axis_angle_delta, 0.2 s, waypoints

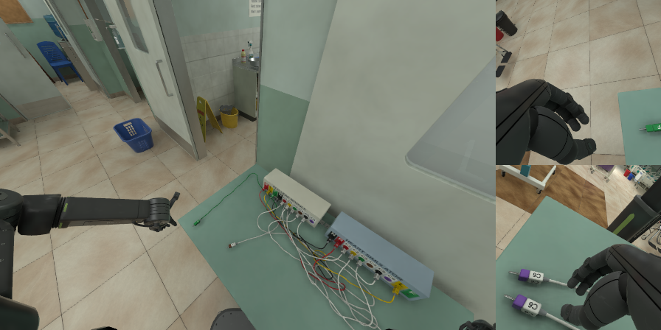R 26 -530 53, -13 -8 -99, -51 86 0, 19, tips 13 24 104, 20 55 106, 5 55 105, -8 34 55, -18 33 50. L 432 310 172, 9 -29 -95, -25 -93 26, 17, tips 13 -24 105, 20 -54 105, 5 -54 105, -8 -33 56, -18 -33 50. Base. Camera 134 -1 813, 70 0 -71, 1 -100 0

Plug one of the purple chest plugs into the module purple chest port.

right position: -0.3 -0.7 -0.2; rotation: 0.02 0.03 1.00 2.0; gripper: 1.9; thumb: 0.0 0.0 0.0; index: 0.0 0.1 0.0; middle: 0.0 0.0 0.0; ring: 0.0 -0.1 0.0; little: -0.1 0.0 0.0
left position: 0.0 0.0 0.0; gripper: 1.7; thumb: 0.0 0.1 0.0; middle: 0.0 0.0 0.0; ring: 0.0 0.0 0.0; little: 0.0 0.0 0.0
base: 0.0 0.0 0.0
